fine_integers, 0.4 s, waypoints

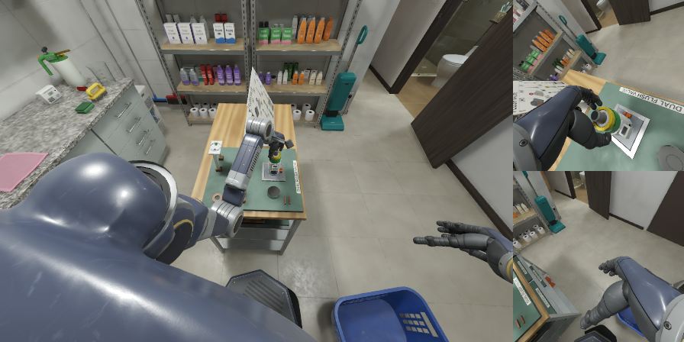R 436 -262 300, 17 57 -80, 79 -57 -23, 96, tips 15 -12 123, 21 106 124, 4 106 125, -13 107 122, -28 104 102. L 587 241 162, -1 0 -100, -100 3 1, 57, tips 15 -11 124, 24 -82 126, 6 -83 126, -10 -41 65, -22 -39 59. Head 32 53. Camera 102 32 728, 50 32 -80, 53 -85 -1
43563,-26192,30010,-23635,-11048,-5727,9600,1494,-1202,12307,2111,10563,12424,394,10632,12533,-1255,10667,12163,-2815,10435,10223,58670,24050,16215,21831,-22541,-91,5660,1514,-1093,12445,2386,-8214,12566,596,-8292,12558,-998,-4134,6466,-2185,-3914,5858,5578,9290

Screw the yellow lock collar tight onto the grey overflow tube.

43577,-26192,30001,-23630,-11055,-5732,9600,1492,-1200,12307,2112,10562,12425,393,10631,12533,-1256,10666,12164,-2816,10434,10224,58685,23983,16253,28914,-12182,-28,5634,1547,-1149,12447,2391,-8223,12565,573,-8300,12556,-998,-4021,6529,-2161,-3916,5867,5576,9290
